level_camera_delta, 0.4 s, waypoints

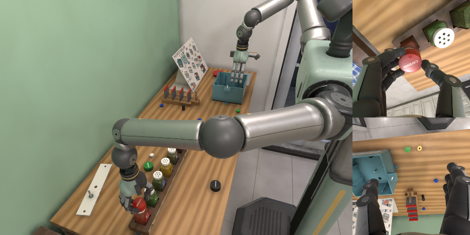R 320 589 1157, -1 100 1, -37 0 -93, 126, tips 0 -75 145, 23 74 147, 0 74 147, -23 74 147. L -171 720 463, 4 100 -3, 84 -2 54, 40, tips 0 28 145, 23 -19 146, 0 -30 147, -23 -20 146. Base. Camera 859, -3 60 80, 100 5 0

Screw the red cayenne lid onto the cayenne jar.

R500500500 L500509500499500500485t500488496i500503499m500512498r500504499 B500500500
